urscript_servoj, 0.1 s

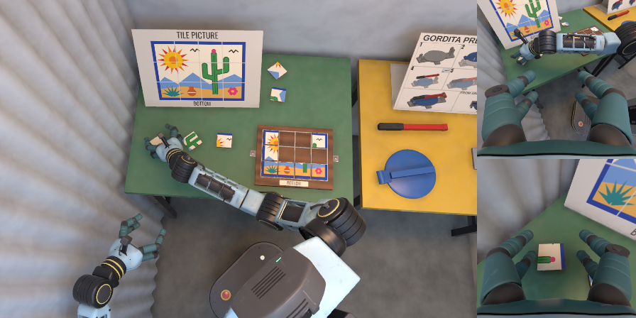R joints 26 -10 -18 69 -33 -49 129, 679 -106 54, 82 -13 -56, -15 -99 1, 67, tips 19 -42 131, 19 41 131, -19 41 131, -19 -42 131. L joints 19 58 -14 130 98 -66 59, 414 116 264, 21 -79 -57, -97 -26 0, 61, tips 19 39 131, 19 -38 131, -19 -39 131, -19 39 131. Torso joints 768. Base. Camera 155 33 1368, 20 -20 -96, -70 -72 0
servoj([0.4451, -0.1666, -0.3088, 1.2035, -0.5771, -0.8486, 2.2561]) # right
rq_move(103) # right
set_thumb([0.019, -0.042, 0.131]) # right
set_index([0.019, 0.041, 0.131]) # right
set_middle([-0.019, 0.041, 0.131]) # right
set_ring([-0.019, -0.042, 0.131]) # right
servoj([0.3373, 1.0204, -0.2390, 2.2603, 1.7075, -1.1546, 1.0378]) # left
rq_move(116) # left
set_thumb([0.019, 0.039, 0.131]) # left
set_index([0.019, -0.038, 0.131]) # left
set_middle([-0.019, -0.039, 0.131]) # left
set_ring([-0.019, 0.039, 0.131]) # left
set_torso([0.768])
set_base([0.000, 0.000, 0.0000])

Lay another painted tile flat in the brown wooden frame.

servoj([0.4788, -0.1746, -0.3101, 1.1127, -0.5814, -0.7807, 2.2803]) # right
rq_move(102) # right
set_index([0.019, 0.042, 0.131]) # right
set_middle([-0.019, 0.042, 0.131]) # right
rq_move(115) # left
set_thumb([0.019, 0.039, 0.132]) # left
set_middle([-0.019, -0.040, 0.131]) # left
set_base([0.000, 0.000, -0.0003])
